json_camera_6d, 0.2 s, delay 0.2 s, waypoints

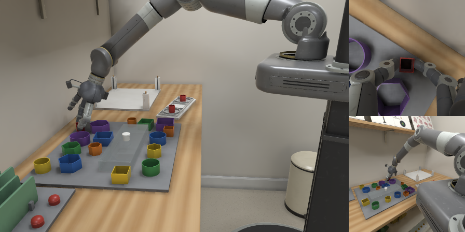R -377 25 1171, -40 89 20, -40 -37 84, 26, tips 0 -26 176, 30 121 160, 0 24 178, -30 121 160. Camera 472, -1 -94 -35
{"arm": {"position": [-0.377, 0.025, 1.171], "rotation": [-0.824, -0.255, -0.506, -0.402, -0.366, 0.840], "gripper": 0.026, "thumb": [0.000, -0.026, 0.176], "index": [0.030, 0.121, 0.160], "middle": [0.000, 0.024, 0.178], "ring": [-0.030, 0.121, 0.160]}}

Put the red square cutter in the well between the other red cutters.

{"arm": {"position": [-0.375, -0.018, 1.156], "rotation": [-0.824, -0.256, -0.506, -0.402, -0.366, 0.839], "gripper": 0.012, "thumb": [0.000, -0.022, 0.175], "index": [0.030, 0.110, 0.168], "middle": [0.000, 0.017, 0.176], "ring": [-0.030, 0.110, 0.168]}}
